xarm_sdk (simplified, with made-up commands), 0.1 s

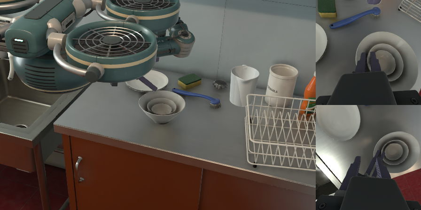R 360 -237 240, 4 7 -100, -64 -76 -8, 35. L 317 -250 120, 29 -66 -69, -74 -62 28, 8. Camera -1194 -598 1031, 82 18 -54, 23 -97 3
right.set_servo_cartesian([359.8, -237.5, 240.2, -175.3, 0.7, -40.0])
right.set_gripper_position(367)
left.set_servo_cartesian([316.5, -250.5, 119.5, 158.0, -42.0, -35.0])
left.set_gripper_position(88)

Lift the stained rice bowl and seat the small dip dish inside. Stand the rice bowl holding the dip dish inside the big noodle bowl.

right.set_servo_cartesian([359.8, -237.4, 240.2, -175.4, 0.6, -40.0])
left.set_servo_cartesian([318.2, -240.8, 161.2, 157.8, -42.0, -34.9])
left.set_gripper_position(258)
